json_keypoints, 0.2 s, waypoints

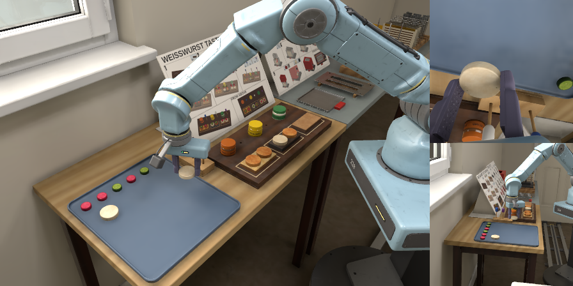R 653 -3 75, 0 0 -100, 97 -23 0, 42. Camera 586 703 647, -3 -82 -57, -100 3 0
{"arm": {"points": [652.5, -3.0, 195.3, 622.6, 4.2, 75.2, 683.2, -9.9, 75.4]}}

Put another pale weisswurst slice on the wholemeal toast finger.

{"arm": {"points": [607.5, -36.5, 201.4, 577.4, -29.1, 81.4, 637.7, -43.4, 81.4]}}
